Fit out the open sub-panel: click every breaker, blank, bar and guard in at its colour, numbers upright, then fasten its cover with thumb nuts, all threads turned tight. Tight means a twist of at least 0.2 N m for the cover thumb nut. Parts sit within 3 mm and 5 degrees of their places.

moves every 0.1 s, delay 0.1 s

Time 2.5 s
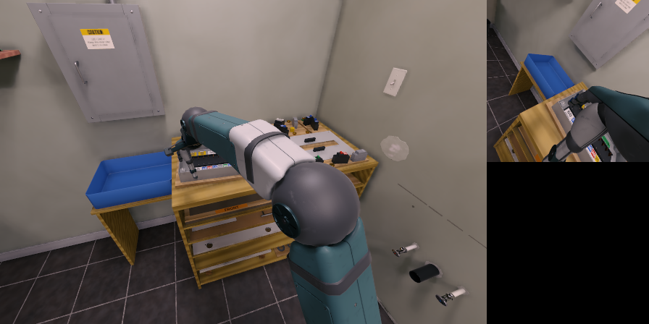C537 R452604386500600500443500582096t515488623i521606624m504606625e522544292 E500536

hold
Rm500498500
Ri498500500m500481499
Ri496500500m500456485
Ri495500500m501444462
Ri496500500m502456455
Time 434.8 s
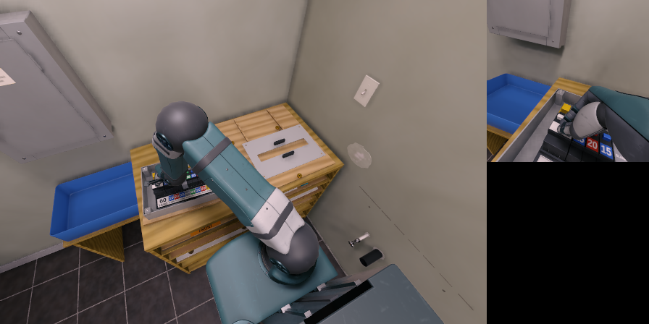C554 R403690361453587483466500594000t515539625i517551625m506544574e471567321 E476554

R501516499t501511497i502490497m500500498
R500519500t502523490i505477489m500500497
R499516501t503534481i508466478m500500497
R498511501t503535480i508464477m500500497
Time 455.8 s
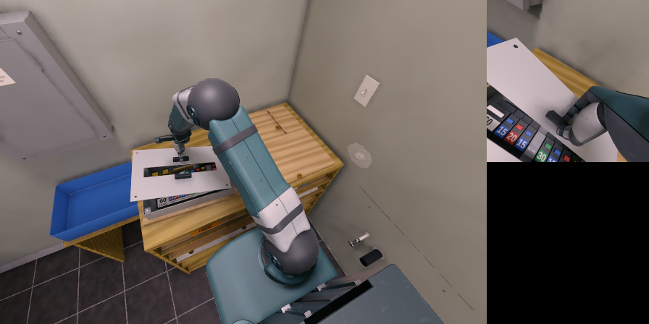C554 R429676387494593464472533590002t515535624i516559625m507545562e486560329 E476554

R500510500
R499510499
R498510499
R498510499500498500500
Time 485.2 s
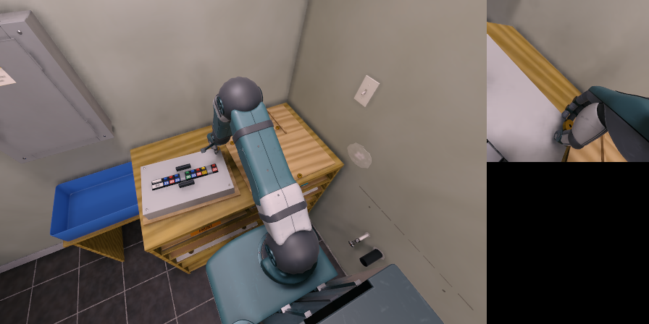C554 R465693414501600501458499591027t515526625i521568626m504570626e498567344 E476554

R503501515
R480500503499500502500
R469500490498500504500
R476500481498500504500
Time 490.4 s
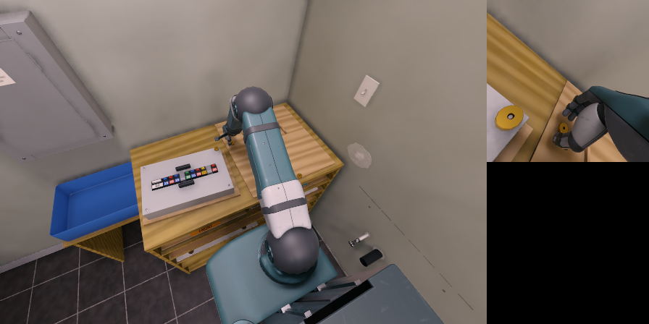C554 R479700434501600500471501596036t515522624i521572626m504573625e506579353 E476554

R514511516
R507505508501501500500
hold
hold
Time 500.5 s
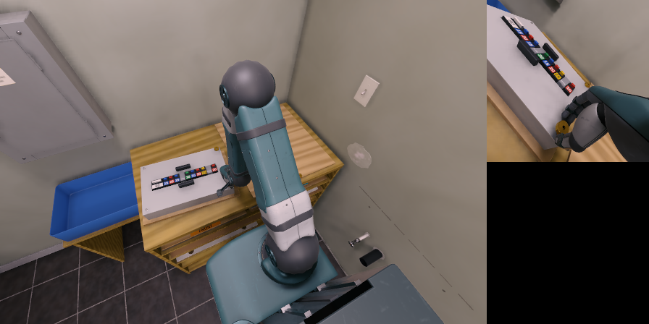C554 R481693363501600501454500589030t512522624i521567625m504567625e501553331 E476554

R519500498502500497500t501502500
R536500514504500493500t500501500
R525500520
R503500515
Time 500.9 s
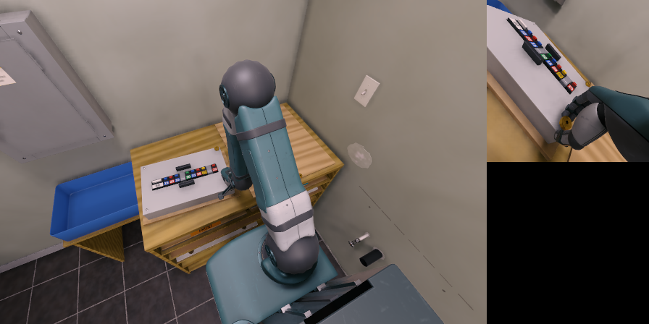C554 R486693362504600502454500589028t515527624i522570626m504569625e503553332 E476554

R481500502498500503500
R470500489497500506500
R477500481497500506500
R493500482t505505500
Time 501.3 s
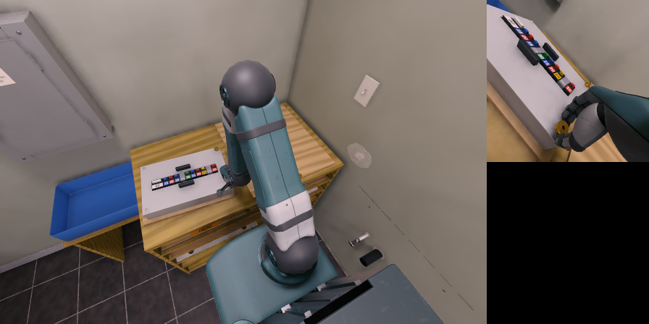C554 R483693364503600501454500589030t511522624i521567625m504567625e501553331 E476554

R519500498502500497500t502502500
R537500515504500493500
R526500520
R502500515
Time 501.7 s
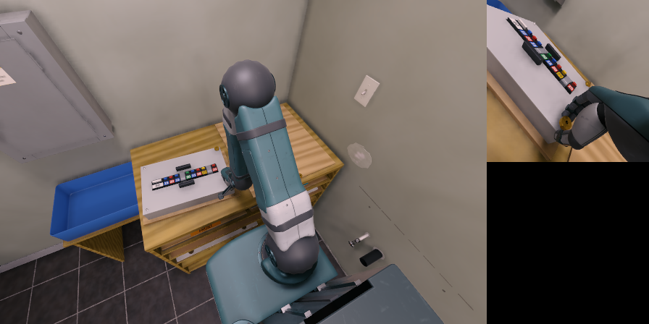C554 R486693362504600502454500589028t516527624i522570626m504569625e504553332 E476554

R480500501498500503500
R470500488497500506500
R478500481497500506500
R493500483499500503500
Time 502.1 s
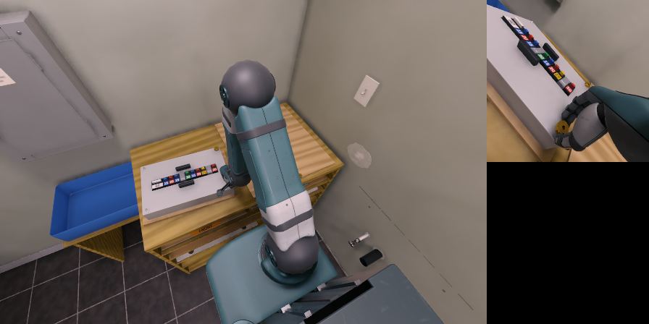C554 R481693363501600500454500589030t512522625i521567625m504567625e501553331 E476554

R519500498502500497500
R536500514504500493500
R525500520
R503500515
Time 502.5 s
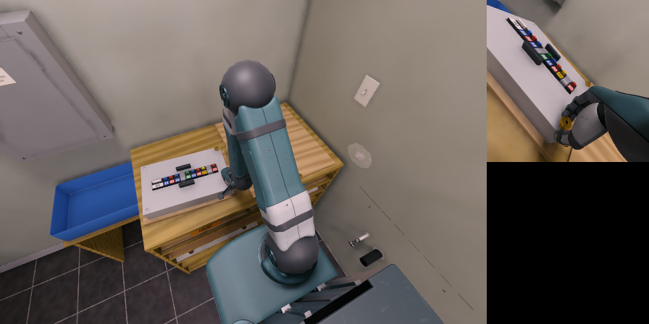C554 R486693362504600503454499589028t516526624i522570626m504569625e504553332 E476554

R481500502498500503500
R470500488497500506500
R477500481497500505500
R493500483
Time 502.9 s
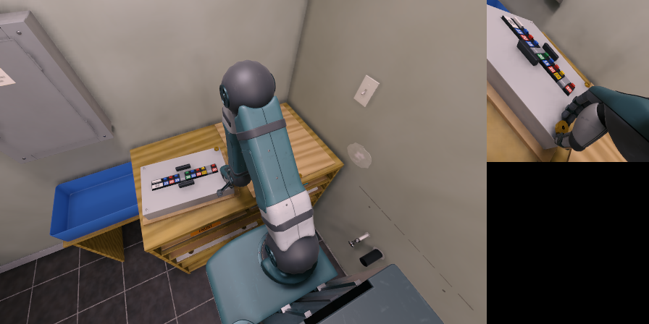C554 R481693363501600501454500589030t512522625i521567625m504567625e501553331 E476554

R519500498502500497500
R536500514504500493500
R525500520
R505500517
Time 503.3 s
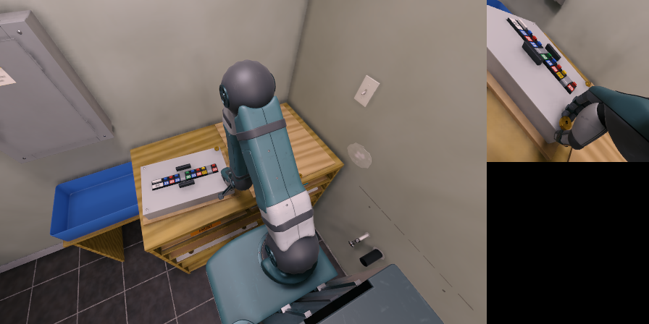C554 R484693361502600502454500589028t515526624i521568626m504570626e504553332 E476554

R496500510
hold
hold
hold
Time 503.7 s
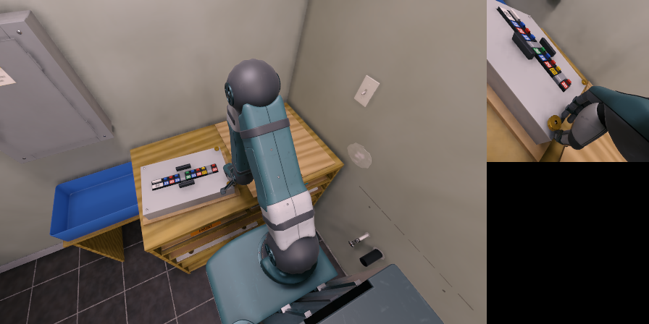C554 R487693367505600503454500589026t516526624i521567625m504567625e505553333 E476554

hold
hold
R485500492498500503500
R472500484497500506500
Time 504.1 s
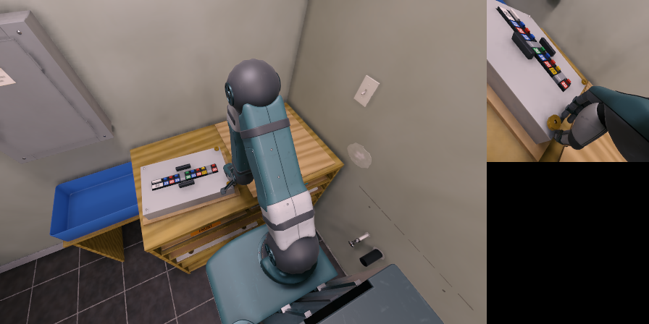C554 R487693367505600503454500589026t516526624i521567625m504567625e505553333 E476554

R476500479497500506500t502501500
R491500482t504505500
R519500498502500497500t501502500
R537500515504500493500
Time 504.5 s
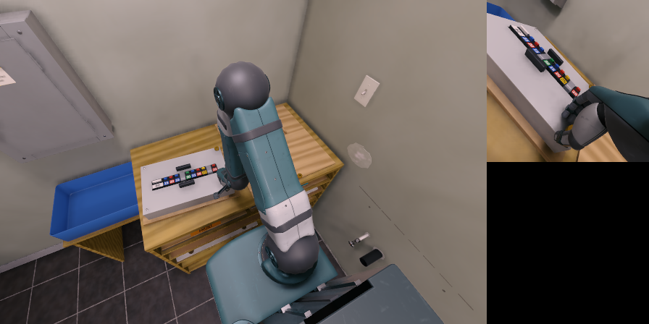C554 R479693360499600499454500589026t515526624i521567625m504567625e500553330 E476554

R525500520
R502500515
R480500502498500503500
R470500488497500506500
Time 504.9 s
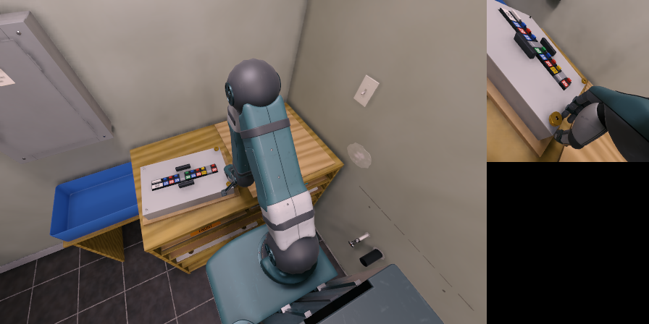C554 R487693366505600503454500589026t515527625i521568625m504567625e504553332 E476554

R478500481497500506500
R493500483t504505499
R519500498502500497500
R536500514504500493500
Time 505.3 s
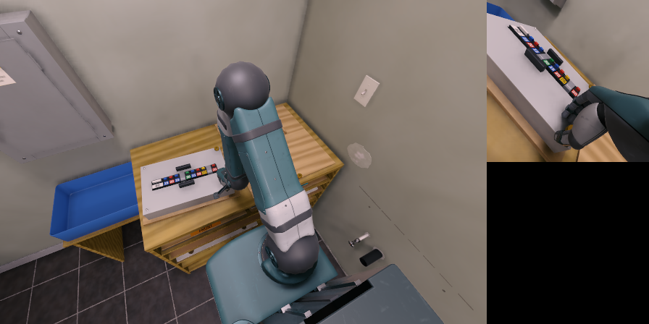C554 R479693360499600499454500589027t515526625i521567625m504567625e500553330 E476554

R525500520t500499500
R503500515
R481500502498500503500
R470500488497500506500
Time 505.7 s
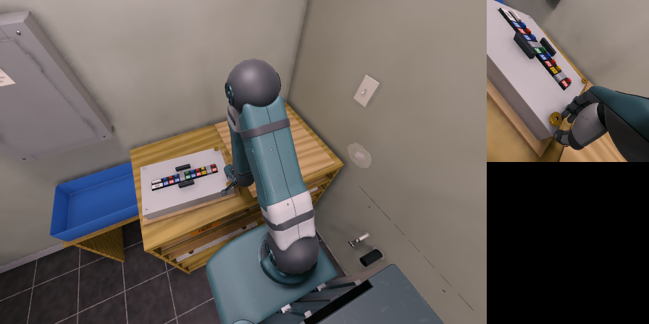C554 R487693366505600503454500589026t516526624i521568625m504567625e504553332 E476554

R477500481497500505500t502502500
R493500482t503505500
R519500498502500497500
R536500515504500493500
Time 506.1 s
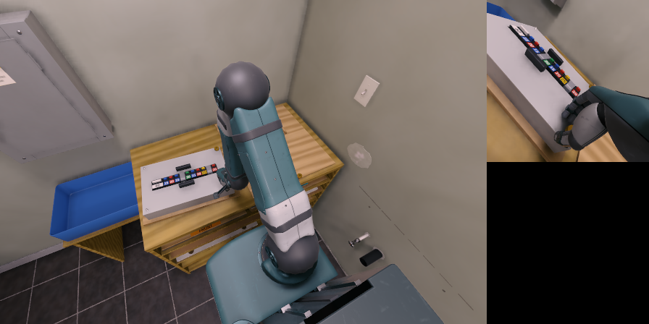C554 R479693360499600499454501589027t515525624i521567625m504567625e500553330 E476554

R526500520
R503500515
R480500501498500503500
R470500489497500506500
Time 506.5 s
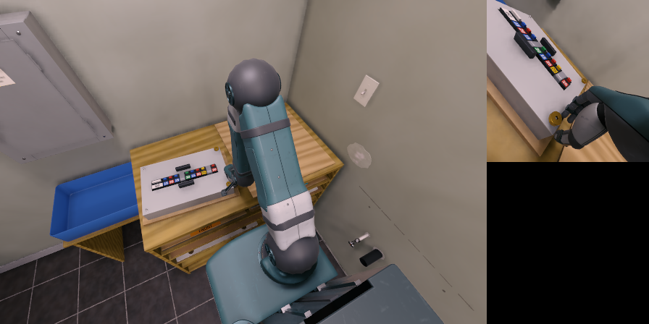C554 R487693365505600503454500589026t515527625i521568626m504567625e504553332 E476554

R478500481498500506500
R493500482499500503500t506505499
R518500498501500497500t502502499
R536500515504500493500t500501500
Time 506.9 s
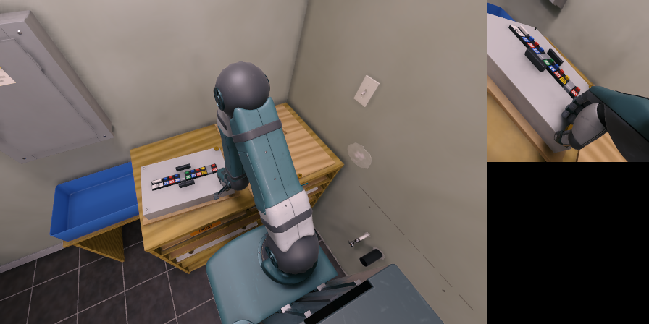C554 R479693360499600500454500589027t515526625i521567625m504567625e500553330 E476554

R526500520t499500500
R503500515
R480500502498500503500
R470500488496500506500
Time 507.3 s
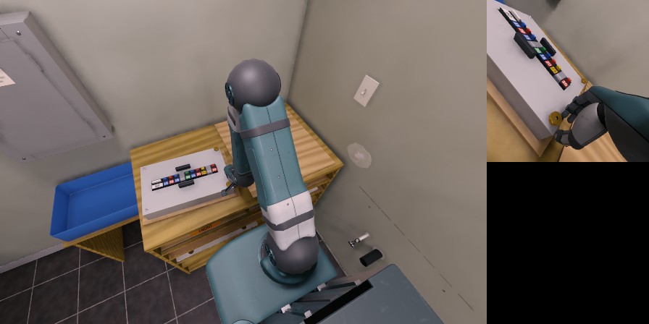C554 R487693366505600503454500589026t515527624i521567625m504567625e504553333 E476554

R477500481497500505500
R493500483499500503500t505505500
R519500498502500497500t502502500
R536500514504500493500
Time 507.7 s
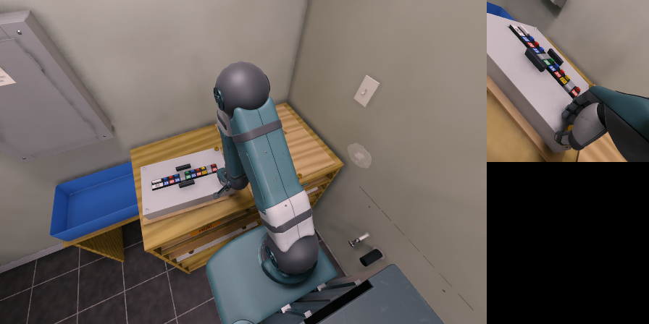C554 R479693360499600499454500589026t515526624i521567625m504567625e500553330 E476554

R525500520
R502500515t499500500
R480500502498500503500
R470500489497500506500
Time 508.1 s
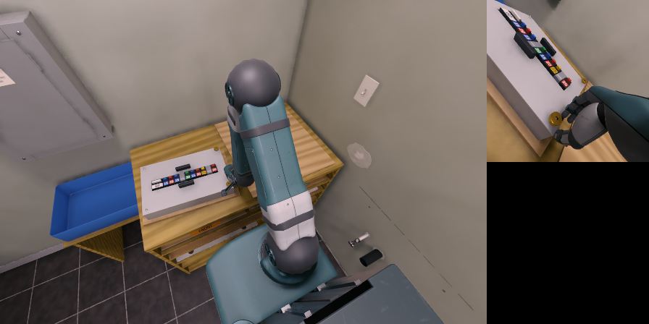C554 R487693366505600503454500589026t516527624i521568625m504567625e504553332 E476554

R478500485497500505500t504501500
R490499488t510506500
R506500497500500499500t504503500
R516500506502500498500t501501500
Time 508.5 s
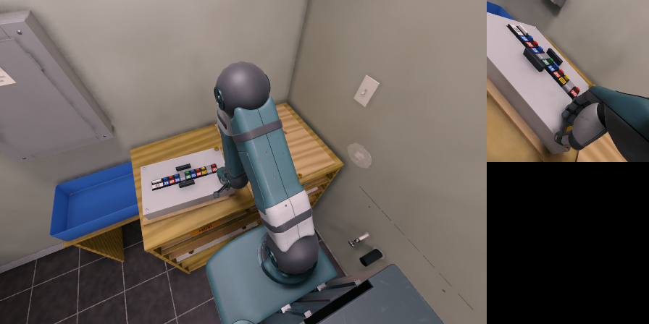C554 R479693362500600499454500589027t514525625i521567625m504567625e500553330 E476554

R513500506502500498500t499500500
hold
hold
hold
